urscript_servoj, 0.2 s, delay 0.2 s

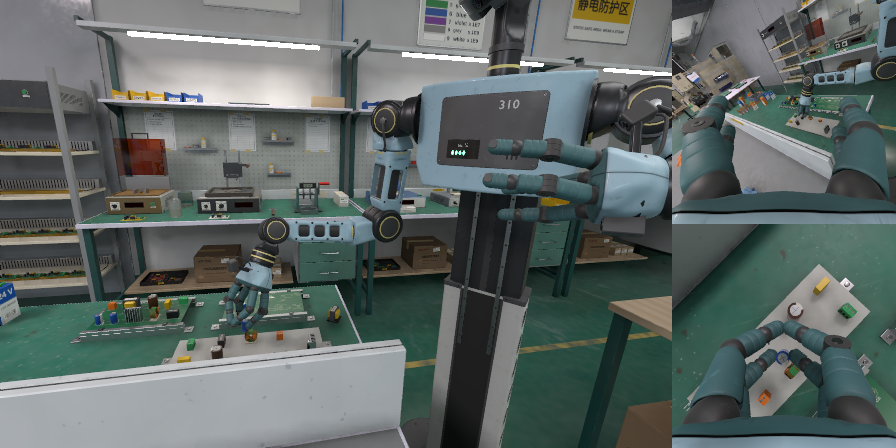R joints -4 1 29 100 21 -70 55, 459 -393 99, 53 4 -85, 8 -100 0, 0, tips 19 -7 130, 19 7 130, -19 13 131, -19 -15 131. L joints 8 49 -8 120 128 -61 0, 404 100 453, 6 -100 -7, -90 -2 -43, 112, tips 19 66 131, 19 -66 131, -19 -66 131, -19 66 131. Torso joints 867. Base. Camera 826 175 500, -76 -60 -25, -62 78 2
servoj([-0.0774, 0.0171, 0.5061, 1.7429, 0.3635, -1.2154, 0.9580]) # right
rq_move(255) # right
set_thumb([0.019, -0.007, 0.130]) # right
set_index([0.019, 0.007, 0.130]) # right
set_middle([-0.019, 0.013, 0.131]) # right
set_ring([-0.019, -0.015, 0.131]) # right
servoj([0.1396, 0.8614, -0.1446, 2.0887, 2.2298, -1.0696, -0.0006]) # left
rq_move(0) # left
set_thumb([0.019, 0.066, 0.131]) # left
set_index([0.019, -0.066, 0.131]) # left
set_middle([-0.019, -0.066, 0.131]) # left
set_ring([-0.019, 0.066, 0.131]) # left
set_torso([0.867])
set_base([0.000, 0.000, 0.0000])

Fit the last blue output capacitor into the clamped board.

servoj([-0.0587, -0.0742, 0.6048, 1.7828, 0.1534, -1.1584, 1.2189]) # right
set_thumb([0.019, -0.004, 0.129]) # right
set_index([0.019, 0.003, 0.129]) # right
set_middle([-0.019, 0.008, 0.129]) # right
set_ring([-0.019, -0.010, 0.129]) # right
